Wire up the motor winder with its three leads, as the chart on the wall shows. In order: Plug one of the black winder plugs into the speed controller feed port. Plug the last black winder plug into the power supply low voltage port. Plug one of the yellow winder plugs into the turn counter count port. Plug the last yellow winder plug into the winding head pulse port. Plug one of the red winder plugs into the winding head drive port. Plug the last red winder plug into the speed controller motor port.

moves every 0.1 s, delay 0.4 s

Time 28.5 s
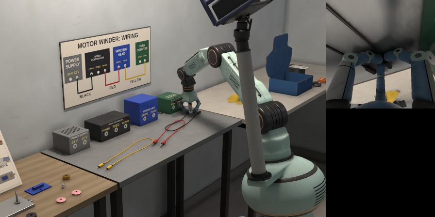C517 R535699860512597523498477597007t500497632i514509633m487508633e563602775

R500498500t500508494i488492491m509495494
R500495500t500506496i490493493m507496495
R501491500t500505497i492494495m505497497
R501488500
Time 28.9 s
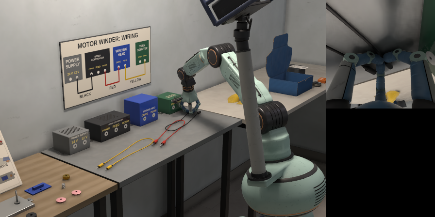C517 R535699860512597523498477597001t500498631i511508632m491505630e563602776

R501485499
R502483499
R502485499t500503498i495496497m502499499
R501489499
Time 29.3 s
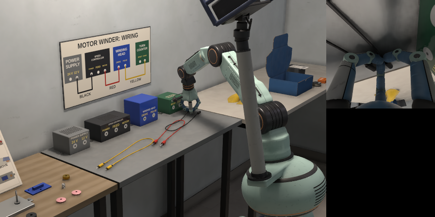C517 R535696860512597523498477597001t500498632i511508632m491505630e564600775

R501494499
Rt500503498
R500500500
hold
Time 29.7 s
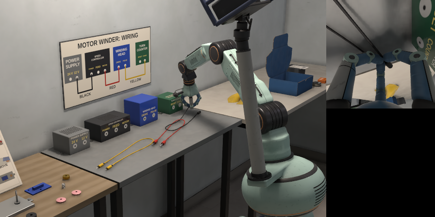C517 R536690859512597523498477597002t500497632i512508633m491506631e565597773

R499500499
R495498494500498500500
R490495488500495500500
R482492478500492499500
R475490471500489500500
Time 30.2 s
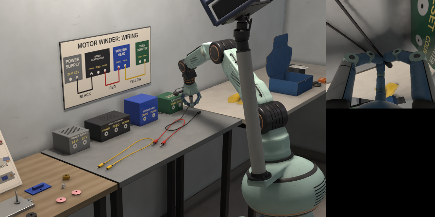C517 R536689859512597523498477597002t500497632i512508633m491506631e565597772

R469491463500486500500
R465492456500483500500
R463494453500482500500
R463495454500483500500
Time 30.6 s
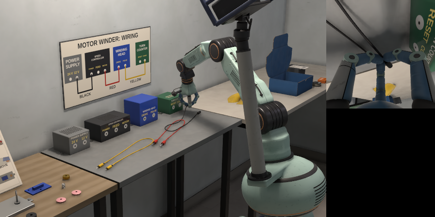C517 R530687852510596524489477597002t500497632i512508633m491506631e563591766

R463497453500483500500
R462497452500482500500
R462498452500482500500
R462499452500482500500
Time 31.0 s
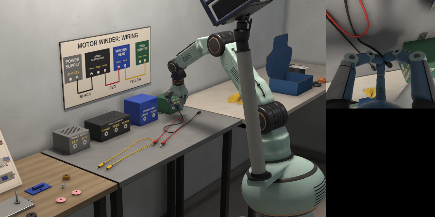C517 R514683833503596527465476590002t500497632i512508633m491506631e561583754

R463500453500482501500
R462500453500482501500
R462500452500482500500
R462502452500482500500
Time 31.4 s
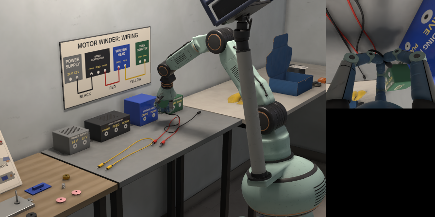C517 R498682811496596528442475577002t500497632i512508633m491506631e558579745

R462503453500482501500
R463503454499482501500
R462504452499482501500
R463506455500483501500
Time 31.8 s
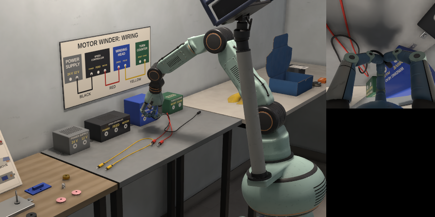C517 R481682790489596527423475558002t500497632i512508633m491506631e554579738

R465509460500484501500
R467513465500486501500
R473513474500489501500
R478512480500491501500
